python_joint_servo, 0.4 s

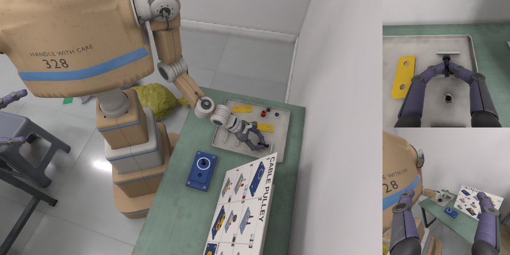R joints 37 47 -12 121 -61 40 159, 301 -116 522, -13 99 -7, 99 13 0, 126, tips 0 -74 146, 0 74 147. L joints -10 -4 29 81 26 -23 103, 270 576 19, 36 68 -64, 89 -46 0, 5, tips 0 12 146, 0 -9 146. Torso joints 623. Base. Camera 735 254 993, -54 4 -84, 20 98 -8
right.servo_j([0.646, 0.824, -0.210, 2.114, -1.058, 0.689, 2.778])
right.gripper.move(0.126)
right.move_thumb(0.000, -0.074, 0.146)
right.move_index(0.000, 0.074, 0.147)
left.servo_j([-0.168, -0.076, 0.511, 1.411, 0.451, -0.404, 1.791])
left.gripper.move(0.005)
left.move_thumb(0.000, 0.012, 0.146)
left.move_index(0.000, -0.009, 0.146)
torso.move(0.623)
base.move(0.000, 0.000, 0.000)

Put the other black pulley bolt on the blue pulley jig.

left.servo_j([-0.179, -0.078, 0.504, 1.460, 0.465, -0.443, 1.773])
left.gripper.move(0.000)
left.move_thumb(0.000, -0.001, 0.139)
left.move_index(0.000, 0.010, 0.136)
